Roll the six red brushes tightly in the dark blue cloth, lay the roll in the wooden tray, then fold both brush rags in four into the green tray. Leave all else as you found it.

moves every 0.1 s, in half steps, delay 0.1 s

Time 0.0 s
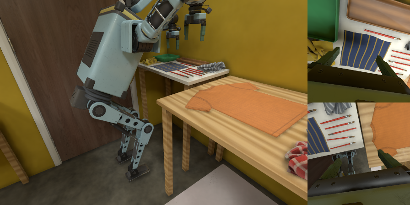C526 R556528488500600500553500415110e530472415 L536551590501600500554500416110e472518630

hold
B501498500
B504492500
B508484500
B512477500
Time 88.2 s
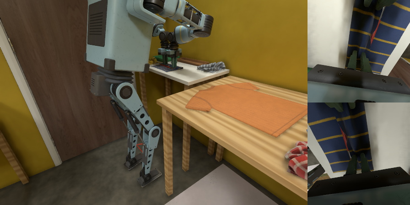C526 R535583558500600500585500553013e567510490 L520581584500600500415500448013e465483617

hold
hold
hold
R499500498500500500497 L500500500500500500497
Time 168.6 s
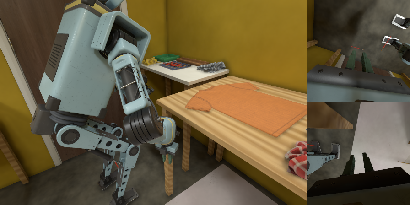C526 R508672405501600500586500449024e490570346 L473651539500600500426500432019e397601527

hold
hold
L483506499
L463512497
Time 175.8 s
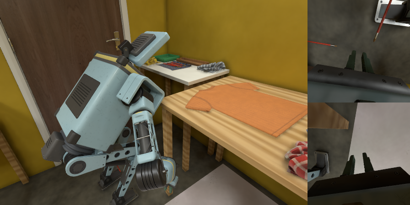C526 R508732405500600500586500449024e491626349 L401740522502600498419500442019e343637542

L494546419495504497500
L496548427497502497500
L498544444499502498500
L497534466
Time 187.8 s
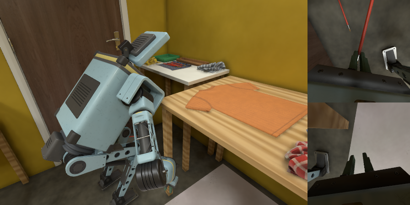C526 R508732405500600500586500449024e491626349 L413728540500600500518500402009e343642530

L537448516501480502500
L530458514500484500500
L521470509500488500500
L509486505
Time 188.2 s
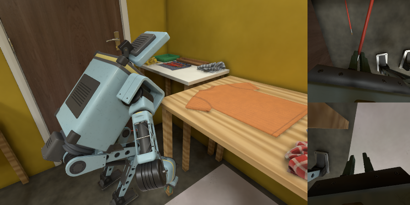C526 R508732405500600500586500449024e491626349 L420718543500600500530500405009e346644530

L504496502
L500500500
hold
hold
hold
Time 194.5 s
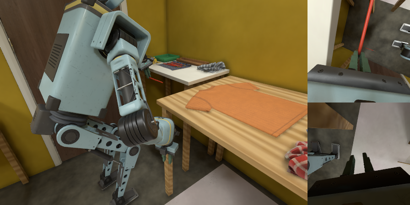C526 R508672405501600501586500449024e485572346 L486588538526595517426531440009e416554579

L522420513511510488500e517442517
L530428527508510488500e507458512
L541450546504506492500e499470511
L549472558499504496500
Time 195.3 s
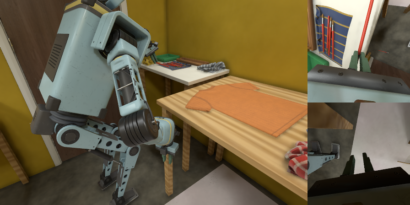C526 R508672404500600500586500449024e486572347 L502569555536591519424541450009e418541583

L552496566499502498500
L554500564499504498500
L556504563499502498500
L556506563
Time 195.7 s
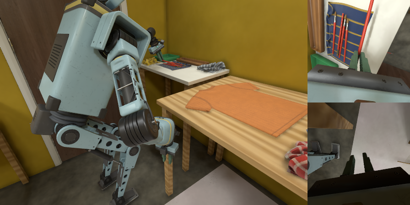C526 R508672405500600500586500449024e486572347 L514569569537591517423540451008e422540582

L556510563
L557512562
L559512560
L556512560
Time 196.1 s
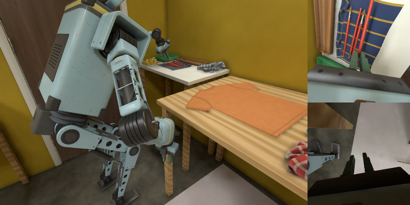C526 R508672405500600500586500449024e486572347 L526570583538591516423540450008e430538578

L545510548
L531508534
L517504517
hold
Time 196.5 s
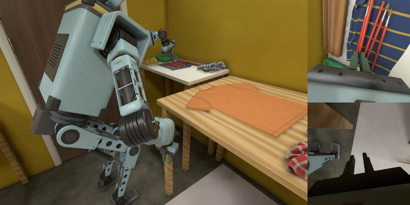C526 R508672405500600500586500449024e486572347 L536573594538591516423540451008e440535572

hold
L500500500
L500502500
L501508502
L503516503
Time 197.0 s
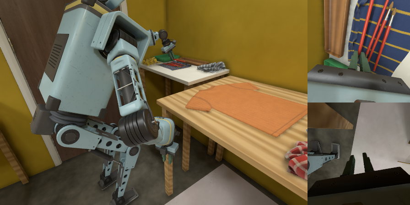C526 R508672405500600500586500449024e486572347 L536573595538591516423541451008e441534571

L503522503
L500524503
L500520503
L501514502
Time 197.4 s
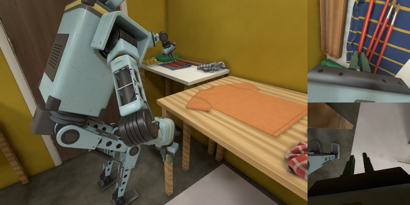C526 R508672405500600500586500449024e486572347 L537577595538591516423541451008e441536571

L502510499
L500508500
hold
hold
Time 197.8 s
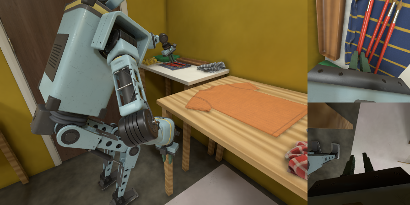C526 R508672405500600500586500449024e486572347 L537580595538591516423541451008e441537570

hold
L500500500500500500505
hold
hold
hold
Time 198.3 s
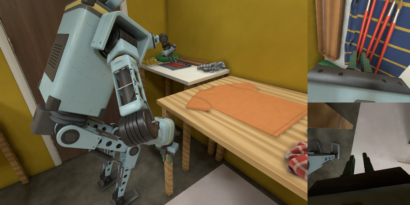C526 R508672405500600500586500449024e486572347 L537580596538591516423541451013e441537570

hold
hold
L496490498
L493478495
L491466495
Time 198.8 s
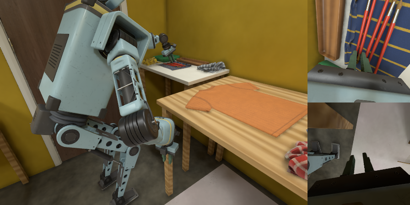C526 R508672405500600500586500449024e486572347 L537579595538591516423541451013e441537570

L489460493
L492464494
L493474495
L496488498
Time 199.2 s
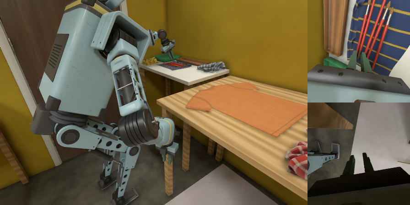C526 R508672405500600500586500449024e486572347 L535571594538591517423541451013e439535573

hold
hold
L502500499
hold
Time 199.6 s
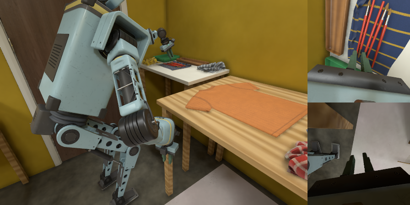C526 R508672405500600500586500449024e486572347 L534570594538591516423541451013e438534573

hold
L486500486
L470498468500500500504
L453496450e453514529
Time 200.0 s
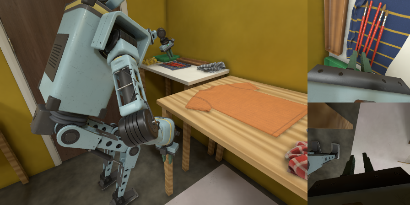C526 R508672405500600500586500449024e486572347 L532570591538591517423541451013e437535574

L442494437500500500505
L437496431
L437496431
L437498428
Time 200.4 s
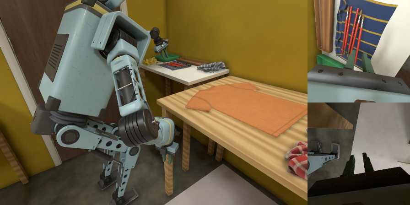C526 R508672405500600500586500449024e486572347 L518568576538591517424542451021e424540581

L440500428501498502500
L440502425
L444504424501498502500
L444506424503496503500e493506501
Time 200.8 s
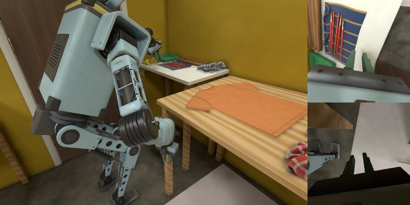C526 R508672405500600500586500449024e486572347 L506569562538591518424542450021e419542582

L444508424503496503500
L445510426503496500500
L447520430501496502500e505504496
L454544445496490508500e504500499
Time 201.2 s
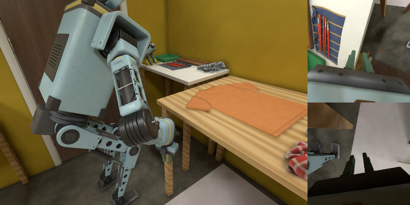C526 R508672405500600500586500449024e486572347 L492572544537590522426543449021e418545582

L462570461490486513500
L474586478484484516500
L481594493483482514500
L484594500483482514500
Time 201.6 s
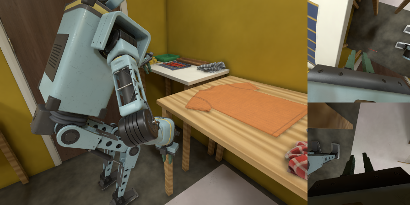C526 R508672405500600500586500449024e486572347 L487587538526595518428531438021e417549580

L484594500485484513500
L484594500486480512500
L481594503488476510500
L480592504491472508500e476534487
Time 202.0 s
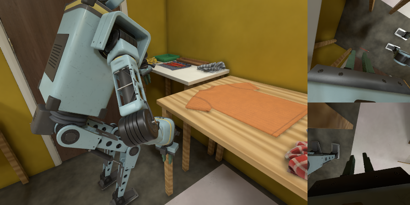C526 R508672405500600500586500449024e486572347 L482610539513599509438515423021e411562576

L480590507492470506500e474536485
L478590508494468505500e471546478
L475592508494468505500
L477590506494468505500
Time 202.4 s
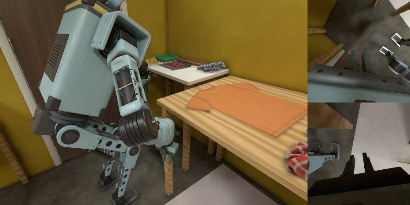C526 R508672405500600500586500449024e486572347 L478628540508600506455509411021e407569573

L477590506492468506500
L474590506492468506500
L471588509494468505500
L465584514495468504500
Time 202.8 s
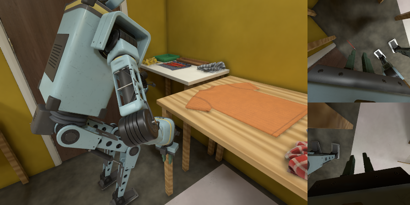C526 R508672405500600500586500449024e486572347 L472651542501600501481502402021e400578567

L460578521497466503500
L449572527499466498500
L445568531500466500500e456508495
L442566533500466500500
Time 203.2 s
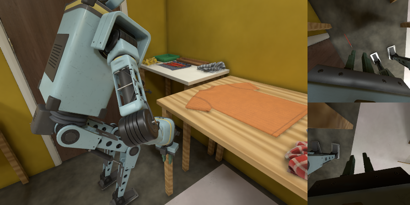C526 R508672405500600500586500449024e486572347 L463665547500600500503500400021e394582564

L443566532500466500500
L439566533500466500500
L443564532502468499500
L442564533502468499500
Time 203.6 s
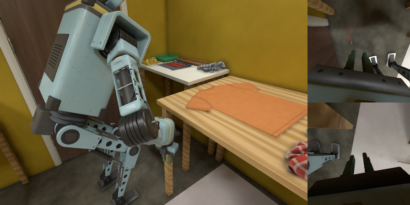C526 R508672405500600500586500449024e486572347 L450680554500600500529500404021e386584562

L440564532500466500500
L440564535500466500500
L445562531500468500500
L454552526500474500500
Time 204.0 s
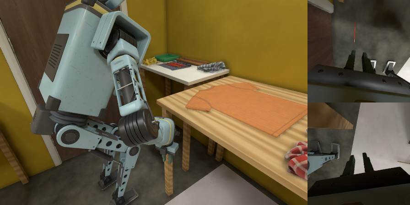C526 R508672405500600500586500449024e486572347 L435696562500600500555500417021e380588556

L469536516502482499500
L483518511502490499500
hold
hold
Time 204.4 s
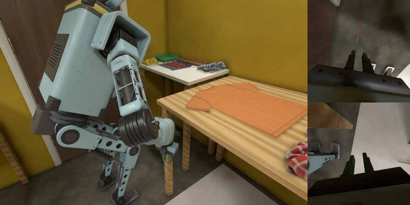C526 R508672405500600500586500449024e486572347 L431701565501600500562500422021e380589554

hold
L500500500
R500504500 L499504498
R499514498e497512500 L499514498e499516496
R499522498e499520498 L499524498e496528493
R499530498e500528500 L499530498498500501500e495538491
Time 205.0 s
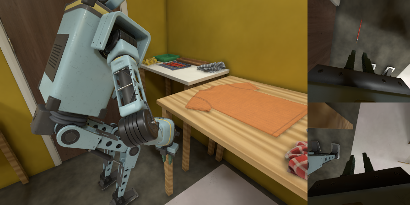C526 R508673404500600500586500449024e485573347 L431703565501600500562500422021e380590554

R500536500e501534502 L500536500e498542491
R500546500e501540504 L499546498e501548489
R500552500e498544507 L499552498e506550485
R499548498e500542506 L500548500e504546489
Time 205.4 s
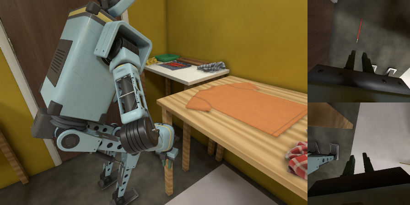C526 R508682404500600500586500449024e486581347 L430711564500600499562499422021e380599552

R500540500e500538503 L500540500e499542496
R500538500e501536502 L500538500e497542497
R500540500e503538503 L500542500e500544497
R500538500e503538503 L500540500e499542498
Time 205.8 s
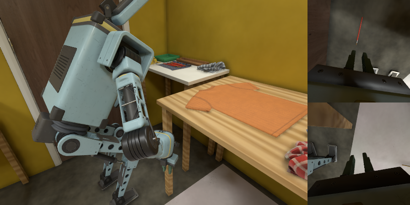C526 R508692404500600500586500449024e485589348 L430721564500600499562500422021e380609550

R500536500e501536502 L501536502e496540501
R500540500e503538503 L500538500e497542500
R500540500e503538503 L500540500e497544500
R501540502e503538503 L500542500e499544498
